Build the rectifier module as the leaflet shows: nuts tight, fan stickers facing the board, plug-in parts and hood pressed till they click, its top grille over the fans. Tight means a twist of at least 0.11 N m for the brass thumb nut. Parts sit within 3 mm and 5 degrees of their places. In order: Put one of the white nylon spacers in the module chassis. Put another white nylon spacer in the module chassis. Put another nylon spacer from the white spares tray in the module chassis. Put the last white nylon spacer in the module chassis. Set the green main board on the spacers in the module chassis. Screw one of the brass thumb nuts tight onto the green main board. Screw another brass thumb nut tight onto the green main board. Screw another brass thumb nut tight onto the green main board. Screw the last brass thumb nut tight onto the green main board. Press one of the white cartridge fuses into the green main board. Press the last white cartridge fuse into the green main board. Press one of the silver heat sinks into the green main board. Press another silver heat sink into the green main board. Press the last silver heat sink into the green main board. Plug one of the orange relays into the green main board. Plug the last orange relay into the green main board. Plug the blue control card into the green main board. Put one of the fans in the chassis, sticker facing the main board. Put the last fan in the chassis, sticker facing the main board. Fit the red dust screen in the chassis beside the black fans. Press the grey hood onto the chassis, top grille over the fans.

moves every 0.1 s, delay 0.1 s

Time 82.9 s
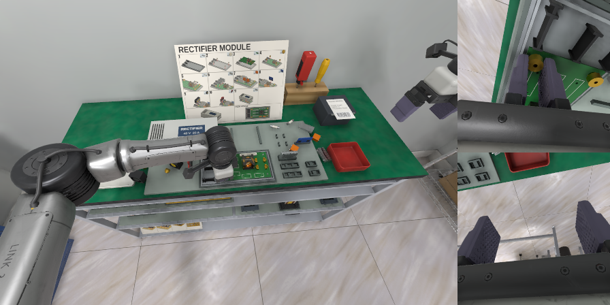C557 R615580329500600500600500508094e640560256 L494639316500600500500500600017e418579288

hold
L500500500
hold
L500500500500503500500
L500500498500518500500
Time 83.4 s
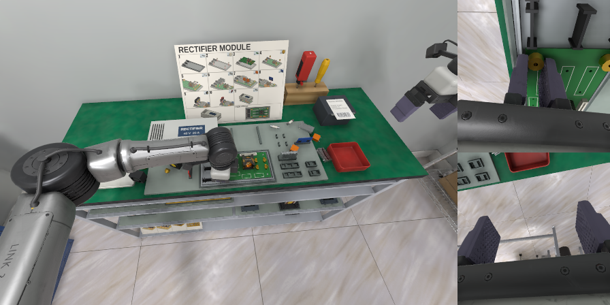C557 R615580329500600500600500508094e640560256 L494639315500600500509500600017e419579288

L499500497500531500500
L499500498499523500500
hold
L500500500500501500500
hold
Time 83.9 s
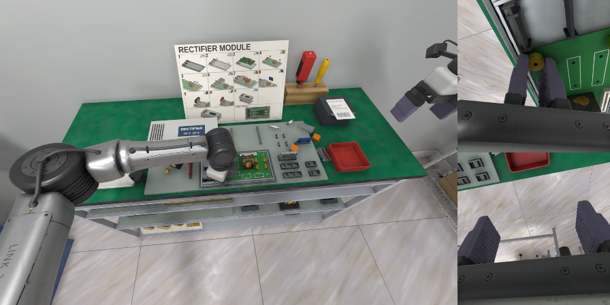C557 R615580329500600500600500508094e640560256 L494639314500600500539500592017e418579287

L500500500500500500515
L500500500500500500505
hold
hold
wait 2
L500497500
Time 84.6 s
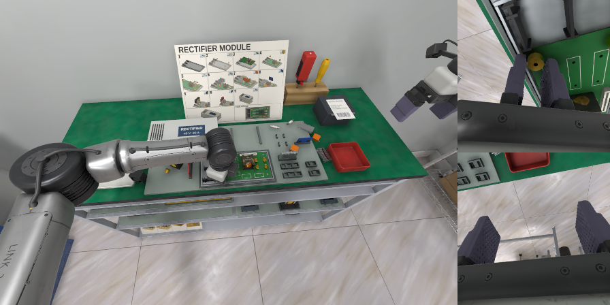C557 R615580329500600500600500508094e640560256 L494639314500600500539500592022e418579287

L500481500
L499465500500499499500e495477500
L491460503500498498500e487477497
L480466505500496496500e476484493
L464482507500493492500e460495485
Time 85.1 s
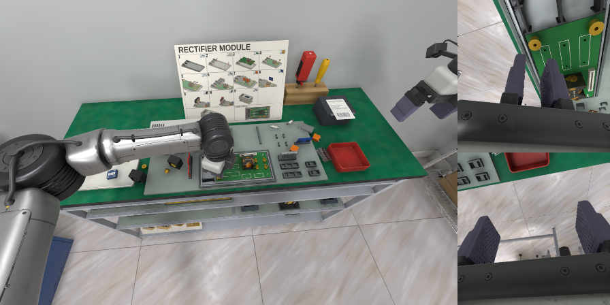C557 R615580329500600500600500508094e640560256 L488623316505600500535498594022e412571286

L449497510500490490500
L442503511499489488500
L442503511499489487500
L443503512499489488500
L443503512498489488500e460509466
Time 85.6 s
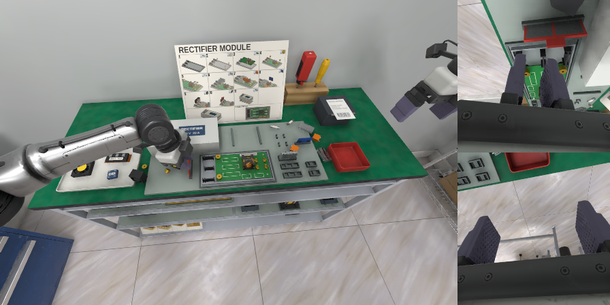C557 R615580329500600500600500508094e640560256 L457623322527596502514494599022e384576270

L443503512498489487500e466506468
L442503512497489487500
L443503511496489488500
L447505511497490489500
L463516508498494492500
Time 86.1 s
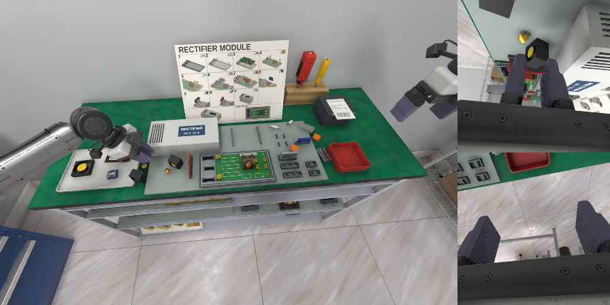C557 R615580329500600500600500508094e640560256 L429625328546589504495498600022e369580254

L481524504499497496500
L494518502
L499507501500499500500
hold
hold
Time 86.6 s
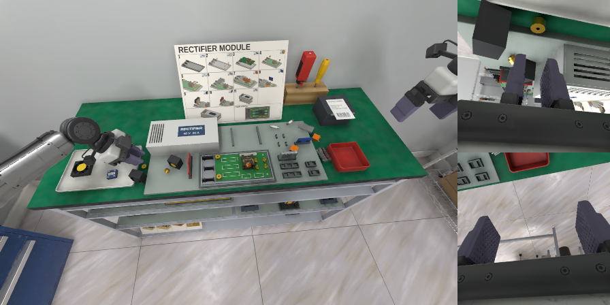C557 R615580329500600500600500508094e640560256 L424632329550587505491500600022e368584252

L500500499500500500504
hold
hold
hold
hold
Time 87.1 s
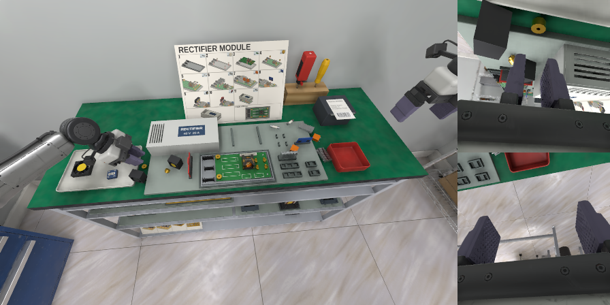C557 R615580329500600500600500508094e640560256 L424632329550587505491500600026e368584252

hold
L500502500
L500511501500499500500
L501521501499498500500e503505503
L501523500
L500519500
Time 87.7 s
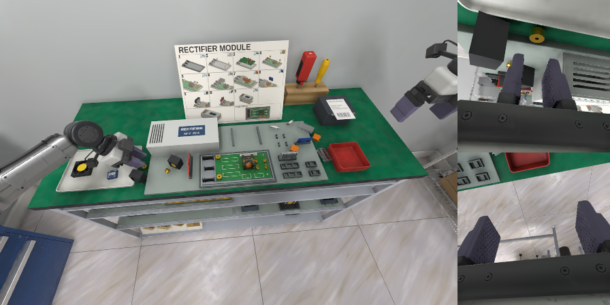C557 R615580329500600500600500508094e640560256 L424638329550587505490501599026e369586253

L500515500
L500512500
L500507500
hold
hold
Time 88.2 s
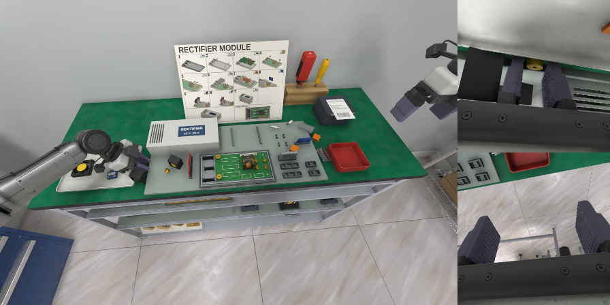C557 R615580329500600500600500508094e640560256 L424644329550587505490501599026e370589253

L499500500501500500474
hold
L500500500500500500500
hold
hold
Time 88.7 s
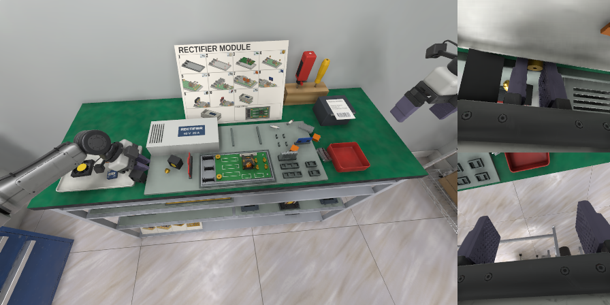C557 R615580329500600500600500508094e640560256 L424644329550587505490500599017e370589253

hold
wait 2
L500485500
L501470501500499500500
L509468502500494500500
L519477502500489500500
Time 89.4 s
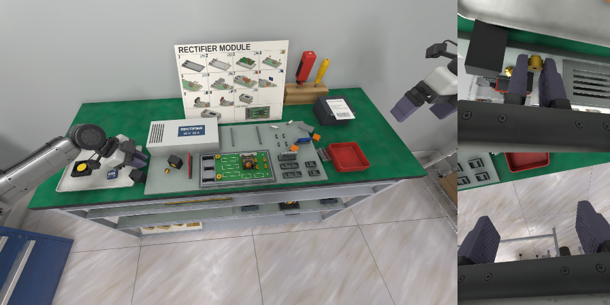C557 R615580329500600500600500508094e640560256 L425635330549587507486500599017e369585252

L528495503500484500500e502494504
L530512503500482500500e506500508
L520517502500488499500
L506515501
L499513500
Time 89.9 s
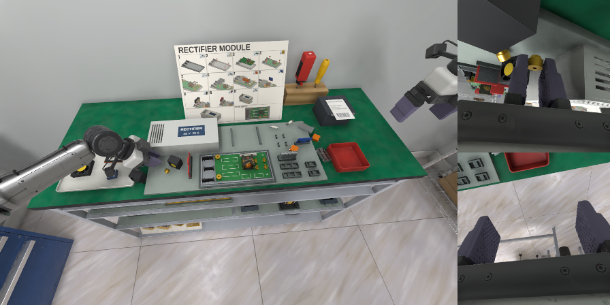C557 R615580329500600500600500508094e640560256 L436639331547586518464500593017e370586255

L499511500
L500506500
hold
L500500500
hold
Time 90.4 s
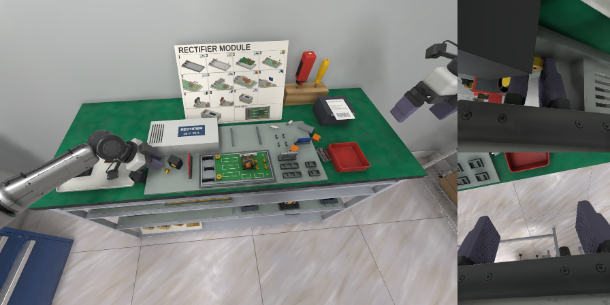C557 R615580329500600500600500508094e640560256 L436641331547586518464500593017e371587255

L500500500500500500514
L500500500500500500505
hold
hold
L500499500
